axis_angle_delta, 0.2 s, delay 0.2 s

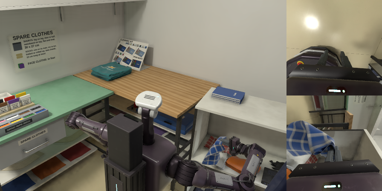R 636 -191 700, 24 96 -16, -2 17 98, 5. L 146 360 401, 0 0 -100, 100 0 0, 41. Base. Camera -733 -586 1661, 71 56 -43, 63 -78 2

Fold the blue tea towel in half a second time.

right position: 0.0 0.0 0.0; rotation: 0.86 -0.49 0.15 0.2; gripper: 0.4
left position: 0.0 0.0 0.0
base: -6.3 1.3 0.0
